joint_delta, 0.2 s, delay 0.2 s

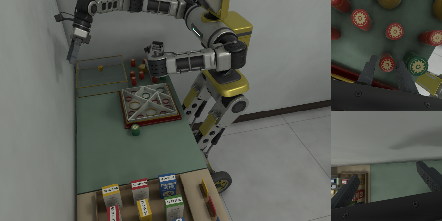R joints 105 5 -84 46 92 -66 44, 659 31 1125, 50 40 -77, 9 -91 -41, 110. L joints 83 -14 -109 94 75 -62 -151, 259 -179 801, 2 -22 -97, -99 -10 0, 37. Torso joints 376. Base. Camera 618 1032 1720, -24 -69 -68, -94 33 0

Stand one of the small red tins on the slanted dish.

L503501504503503497500463 B500500500
